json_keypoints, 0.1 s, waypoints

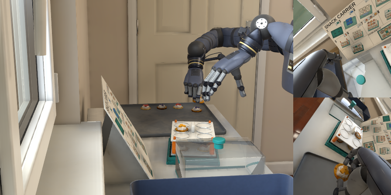R 451 -155 893, 0 0 -100, 37 93 0, 24, tips 16 20 106, 17 73 108, 6 45 64, -10 41 58, -21 42 52. L 534 320 1052, 0 0 -100, -100 0 0, 96, tips 15 12 123, 21 -106 124, 4 -106 125, -13 -107 122, -28 -104 102. Base. Camera 1061 1617 1411, -21 -94 -26, -98 22 0
{"right": {"points": [450.8, -154.6, 1013.3, 442.7, -175.2, 893.3, 458.6, -134.7, 893.2], "thumb": [16.2, 20.5, 106.3], "index": [16.8, 72.8, 107.8], "middle": [6.2, 45.1, 64.4], "ring": [-10.3, 41.5, 57.7], "little": [-21.5, 41.7, 52.0]}, "left": {"points": [534.5, 320.1, 1172.0, 476.3, 320.1, 1052.0, 592.3, 320.2, 1051.9], "thumb": [15.1, 12.0, 123.1], "index": [21.1, -105.7, 124.2], "middle": [4.0, -106.2, 125.3], "ring": [-12.5, -106.9, 121.6], "little": [-28.1, -104.4, 102.2]}, "base": [0.0, 0.0, 0.000]}

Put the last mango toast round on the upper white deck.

{"right": {"points": [470.5, -76.5, 1017.4, 467.5, -90.7, 897.5, 473.5, -62.5, 897.4], "thumb": [16.3, 24.3, 105.3], "index": [17.5, 68.2, 106.5], "middle": [6.2, 44.3, 65.3], "ring": [-9.6, 40.8, 58.3], "little": [-20.7, 40.8, 52.7]}, "left": {"points": [534.3, 320.4, 1171.3, 476.2, 320.3, 1051.4, 592.2, 320.4, 1051.3]}, "base": [0.1, 0.0, 0.001]}
